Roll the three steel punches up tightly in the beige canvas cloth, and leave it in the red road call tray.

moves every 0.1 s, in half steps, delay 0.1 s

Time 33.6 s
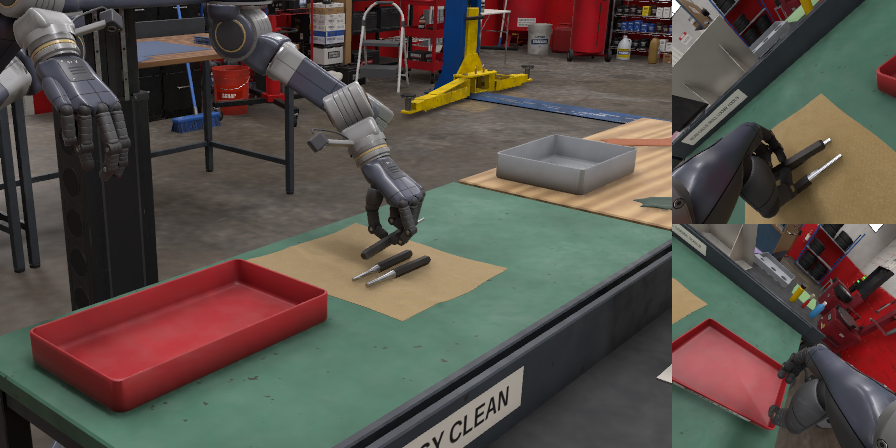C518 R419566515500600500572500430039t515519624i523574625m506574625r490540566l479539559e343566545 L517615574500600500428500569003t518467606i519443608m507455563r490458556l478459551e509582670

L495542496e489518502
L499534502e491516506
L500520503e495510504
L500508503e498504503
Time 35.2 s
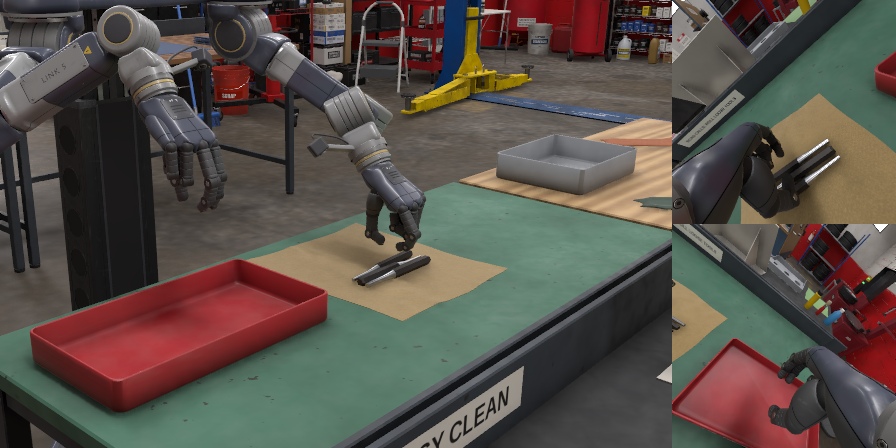C518 R450582528500600500572500430039t515519624i523574625m506574625r490540566l479539559e362569541 L519614575500600500428500570017t518476607i518432608m507456567r490459559l478461553e509582670

R587542544e572508501 L574474558i499499500m500501505
R587542544e574506505 L573484556r500500504l500500502
R585542543e576506509 L562488551498500499500m500500502r500500502
R585542540e575506513 L549490541r500500502l500500502
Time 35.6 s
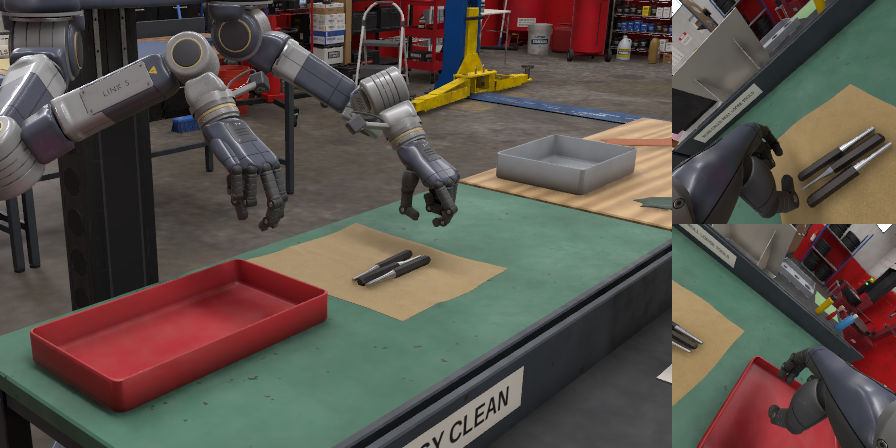C518 R470591537500600500572500430039t515519624i523574625m506574625r490540566l479539559e378571540 L535609586500600500429500570017t517476606i517430608m507457573r490460565l478461557e512579679

R585542540e574506518 L537490530
R580540539e573504522 L521494518l501500502
R576538539e568502523
R568532533
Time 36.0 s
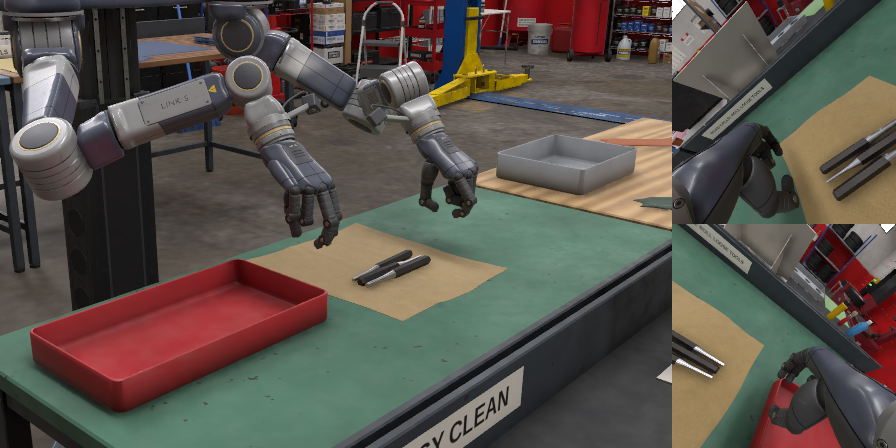C518 R488600545499600500572501430039t515519624i523574625m506574625r490540566l479539559e394572544 L542607591500600500429500570018t517476606i517430608m507456574r490460566l479461559e513579685

R559528528
R548522523
R536518519
R519508511
